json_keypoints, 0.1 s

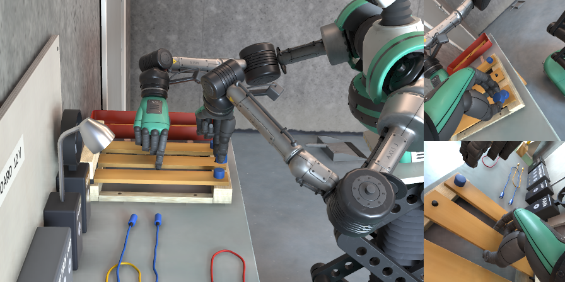R 575 70 848, 1 0 -100, -6 100 0, 29, tips 16 16 124, 15 76 126, 6 45 62, -10 43 56, -22 42 51. L 439 163 910, 0 0 -100, -6 100 0, 14, tips 15 -33 124, 23 -63 125, 7 -61 125, -10 -43 56, -22 -42 51. Base. Camera 473 1411 1464, -1 -92 -39, -100 -1 5
{"right": {"points": [574.5, 70.3, 968.3, 576.6, 45.5, 848.4, 573.8, 94.8, 848.3], "thumb": [15.5, 16.0, 124.4], "index": [14.8, 75.8, 125.6], "middle": [6.2, 45.1, 62.3], "ring": [-9.8, 42.8, 56.1], "little": [-22.2, 42.3, 50.9]}, "left": {"points": [438.9, 162.8, 1030.2, 438.0, 180.5, 910.3, 440.2, 146.2, 910.1], "thumb": [14.8, -32.9, 123.7], "index": [23.2, -63.3, 124.8], "middle": [6.6, -61.3, 125.0], "ring": [-10.4, -42.7, 56.1], "little": [-22.0, -41.6, 51.0]}, "base": [0.0, 0.0, 0.000]}

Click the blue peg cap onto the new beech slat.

{"right": {"points": [574.7, 70.3, 967.0, 576.8, 45.0, 847.0, 574.0, 95.3, 846.9], "thumb": [15.5, 14.9, 124.4], "index": [14.8, 76.8, 125.6], "middle": [6.3, 45.1, 62.3], "ring": [-10.0, 42.2, 56.0], "little": [-21.9, 42.4, 50.8]}, "left": {"points": [440.2, 143.9, 1028.9, 439.7, 154.7, 909.0, 441.0, 134.2, 908.9], "thumb": [16.8, -52.1, 116.7], "index": [21.8, -51.3, 120.6], "middle": [6.6, -53.9, 122.0], "ring": [-10.2, -42.6, 55.9], "little": [-21.6, -41.5, 51.2]}, "base": [0.1, 0.0, 0.000]}
